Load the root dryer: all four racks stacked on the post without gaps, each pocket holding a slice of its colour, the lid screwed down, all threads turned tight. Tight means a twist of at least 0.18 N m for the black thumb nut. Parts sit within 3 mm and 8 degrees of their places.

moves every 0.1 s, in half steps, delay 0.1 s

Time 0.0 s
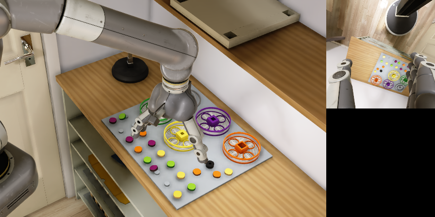C542 R512718463500600500417500556152t500408676i530590678m500590678r470590678e421615442

hold
R491500498
R476500495
R454500491
R431498485
R418498483
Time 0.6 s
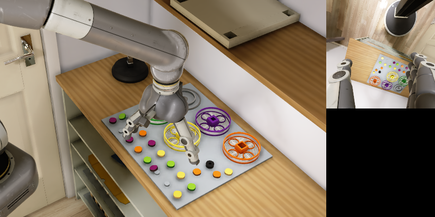C542 R505718461500600500417500556152t500408676i530590678m500590678r470590678e416613445

R415500483
R432500487
R454500491
R475500494
hold
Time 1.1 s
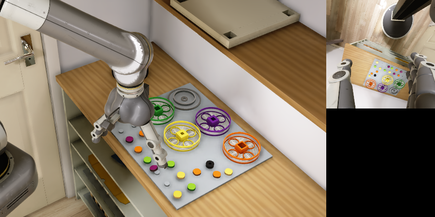C542 R487718458501600500417501556152t500408676i530590678m500590678r470590678e395611456

hold
hold
B504500502
B515500507
B529500515
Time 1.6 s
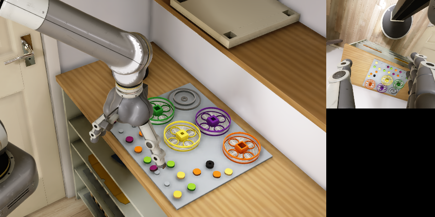C542 R486718458500600500417500556152t500408676i530590678m500590678r470590678e395611457

B541501521
B550501526
B556501527
B558502529
B557502529
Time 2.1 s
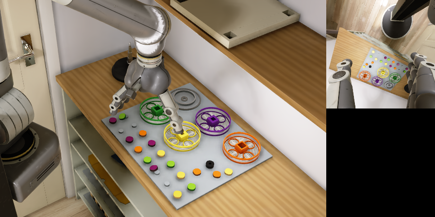C542 R498718490500600500412500548152t500408676i530590678m500590678r470590678e406611478

R499500502 B551501524
B541501519
B529501515
R498498493 B516500507
hold
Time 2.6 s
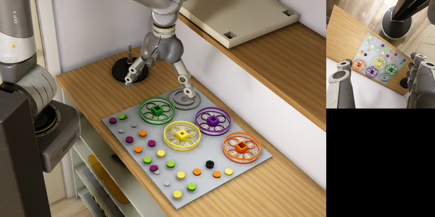C542 R506718519500600500409500541152t500408676i530590678m500590678r470590678e416611501

hold
hold
hold
hold
hold
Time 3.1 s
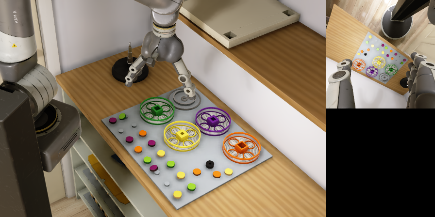C542 R506718519500600500409500541152t500408676i530590678m500590678r470590678e416611502

hold
R500502500
R500510500e500510500
R500518500e500520500
R500526500e499530502
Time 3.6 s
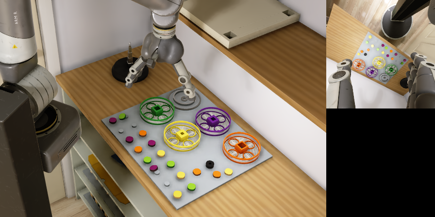C542 R506720519500600500409500541152t500408676i530590678m500590678r470590678e416612502

R500536500e500536500
R500544500e501540498
R500550500e504540498
R500548500e504540498
R500542500e500540500
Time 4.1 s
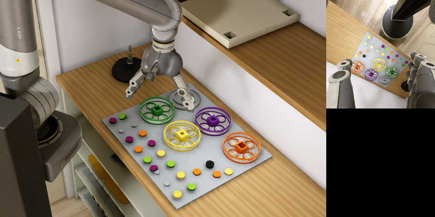C542 R506731519500600500409500541152t500408676i530590678m500590678r470590678e417621502

R500540500e499540502
R500540500e500540500
R500538500e498540499
R500538500e497540500
R500540500e500540500
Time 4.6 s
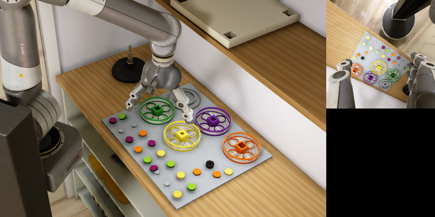C542 R506743519500600500409500541152t500408676i530590678m500590678r470590678e417633502

R500540500e500540500
R500540500e500540500
R500538500e497540500
R500538500e497540500
R500540500e500540500
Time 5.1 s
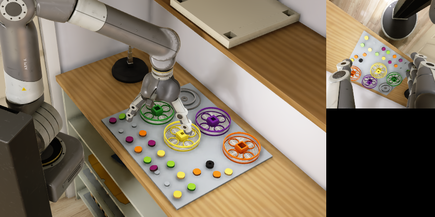C542 R506754519500600500409500541152t500408676i530590678m500590678r470590678e417644502

R500540500e500540500
R500540500e499540502
R500540500e500540500
R500540500e498540499
R500540500e498540499
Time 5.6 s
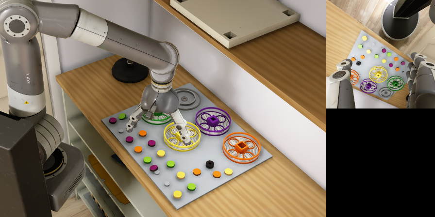C542 R506765519500600500409500541152t500408676i530590678m500590678r470590678e417656502

R500540500e500540500
R500538500e499540502
R500532500e496540502
R500524500e493538502
R498514499e494524501
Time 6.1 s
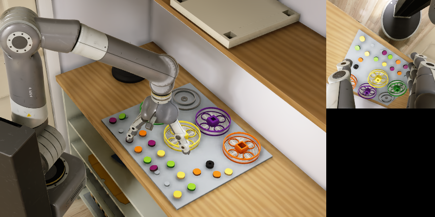C542 R506776519500600500409500541152t500408676i530590678m500590678r470590678e417667502

hold
R500502500
hold
hold
hold
R498502519500506500500t500505500i500495500m500495500r500495500
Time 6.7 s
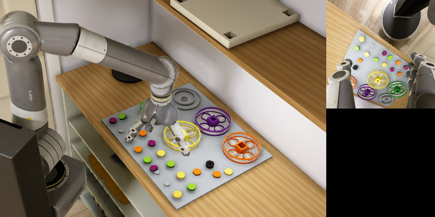C542 R506777519500600500409500541152t500408676i530590678m500590678r470590678e416670502

R496506542500514500500t500512500i500488500m500488500r500488500
R493512570500524500500
R491514591500530500500t500510499i500490499m500490499r500490499
R491514601500534500500t500508499i500490499m500490499r500490499
R490516603500534500500t500507500i500489500m500489500r500489500
